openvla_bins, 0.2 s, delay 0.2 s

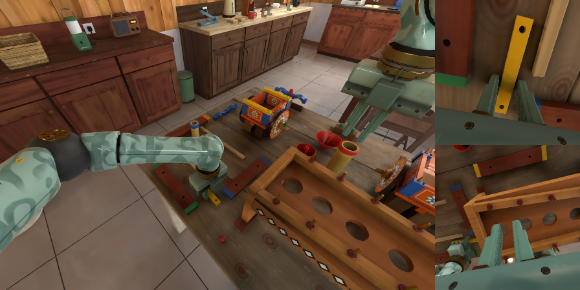R 273 -26 347, 0 71 71, 69 51 -51, 16. L -26 161 594, 0 71 71, 77 -45 45, 25. Base. Head 0 45. Camera 548, 0 -71 -71

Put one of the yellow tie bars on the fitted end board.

127 125 126 128 128 128 38 127 121 121 128 128 128 0 128 128 128 128 128
